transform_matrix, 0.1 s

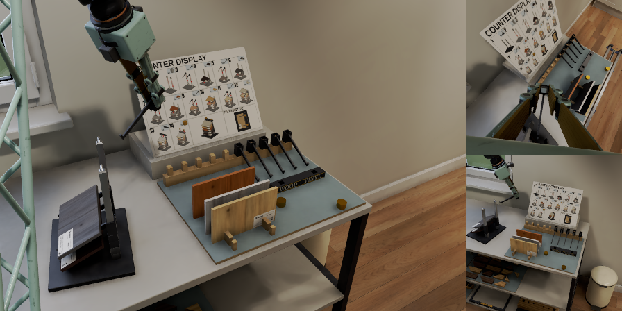R 679 -440 351, 21 -38 -90, -88 -47 -1, 22. Base. Camera -311 -94 809, 73 -44 -53, -50 -86 2
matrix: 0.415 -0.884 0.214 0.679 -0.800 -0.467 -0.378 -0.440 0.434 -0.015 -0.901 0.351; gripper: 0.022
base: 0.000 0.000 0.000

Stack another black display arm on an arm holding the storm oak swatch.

matrix: 0.277 -0.952 0.129 0.671 -0.867 -0.306 -0.394 -0.403 0.414 -0.002 -0.910 0.379; gripper: 0.009
